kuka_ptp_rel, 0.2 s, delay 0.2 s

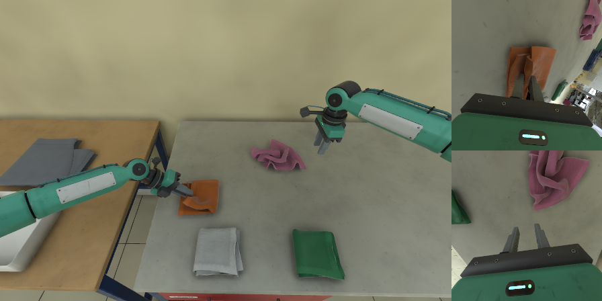R joints 79 50 -84 86 83 -87 -54, 652 -342 967, 0 -1 -100, 100 1 0, 34. L joints 51 50 -78 97 104 -45 28, 544 142 829, 2 -71 -70, 3 -70 71, 14. Torso joints 691. Base. Head 0 46. Camera 136 0 1483, 69 0 -72, 0 -100 0

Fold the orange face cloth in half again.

L: PTP_REL {A1 0.29, A2 0.19, A3 -0.16, A4 0.20, A5 0.19, A6 -0.06, A7 0.09}
L: GRIP(21.9)
